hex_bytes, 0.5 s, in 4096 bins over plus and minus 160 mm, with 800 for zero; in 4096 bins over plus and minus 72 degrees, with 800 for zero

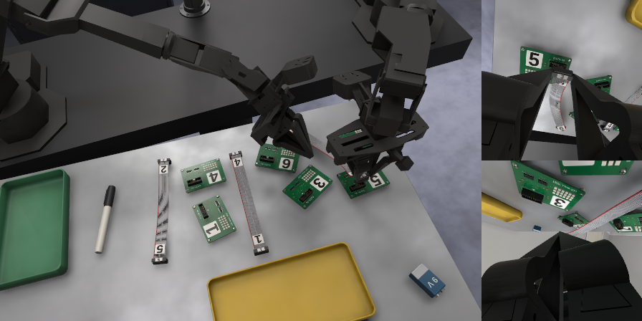R 70 561 387, 65 60 -47, 28 40 88, 0. L 155 563 342, -7 100 -3, -94 -8 -35, 24. Camera 630, -8 83 55, 100 9 0

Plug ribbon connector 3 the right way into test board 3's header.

8A17DD74F7D4871466FFF8028017FC800800800CAC
